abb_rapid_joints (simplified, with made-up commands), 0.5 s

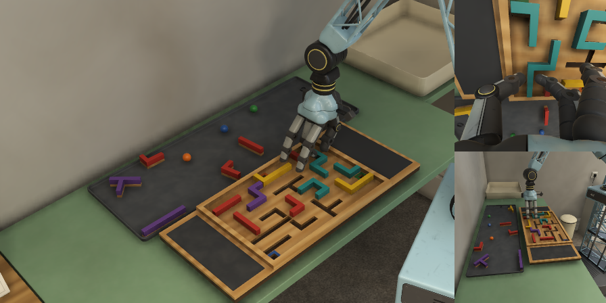R joints 58 43 29 116 -29 31 -78, 546 -304 74, 2 9 -100, 35 93 9, 18, tips 0 -22 176, 30 102 173, 0 19 178, -30 101 173. Torso joints 548. Base. Camera -21 1083 1231, 42 -67 -61, -88 -48 -7
MoveAbsJ [57.9,43.1,29.2,115.8,-29.4,30.7,-78.5], v10, fine, tool0;
g_MoveTo 17.7;
Set_thumb [0.0,-21.5,175.8];
Set_index [30.3,101.8,172.9];
Set_middle [0.0,19.4,178.0];
Set_ring [-30.3,100.8,172.9];
Set_torso [547.8];
Set_base [0.0,0.0,0.0];

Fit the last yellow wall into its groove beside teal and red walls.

MoveAbsJ [62.3,47.2,31.8,104.5,-29.2,39.2,-88.5], v200, fine, tool0;
g_MoveTo 20.6;
Set_thumb [0.0,-23.5,175.8];
Set_index [30.3,124.0,157.4];
Set_middle [0.0,20.6,178.0];
Set_ring [-30.3,123.6,157.7];
Set_base [0.1,0.0,0.0];
